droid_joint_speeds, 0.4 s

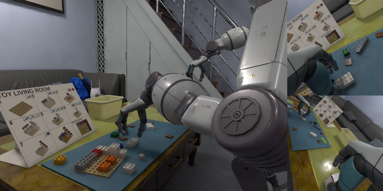R joints 80 97 -68 119 105 -34 -36, 543 -459 276, 0 0 -100, 70 71 0, 50, tips 22 23 153, 30 93 155, 6 93 154. L joints 34 39 -28 122 2 -75 56, 587 235 76, 3 0 -100, -97 -24 -3, 47, tips 21 -24 153, 33 -92 154, 9 -92 154. Torso joints 288. Camera 105 865 369, 55 -82 -16, -83 -56 1

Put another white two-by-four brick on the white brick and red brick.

[0.00, 0.00, 0.00, 0.00, 0.01, 0.00, -0.01, 0.58, 0.000, 0.000, 0.000, 0.000, 0.000, 0.000, 0.000, 0.000, 0.000, -0.01, -0.05, 0.00, -0.02, -0.06, -0.04, 0.05, 0.60, 0.000, 0.000, 0.000, 0.000, 0.000, 0.000, 0.000, 0.000, 0.000, 0.000]
